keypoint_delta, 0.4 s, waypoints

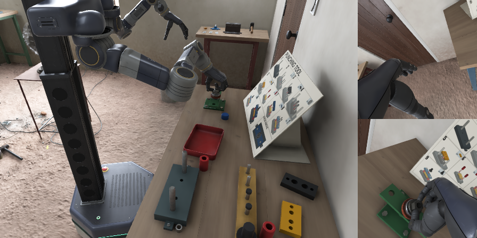R 180 534 1031, 0 100 0, 100 0 -3, 9, tips 17 29 107, 18 63 108, 6 43 74, -10 40 66, -22 39 60. L -16 373 1382, 0 100 0, -99 0 -16, 96, tips 15 12 123, 21 -106 124, 4 -106 125, -13 -107 122, -28 -104 102. Base. Camera 1425, 0 55 83, 100 0 0

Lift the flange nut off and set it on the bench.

R501500501509500489487500507t501513493i503487492m500500497r500500498l501501498 L500500499501500501501500501 B500500500
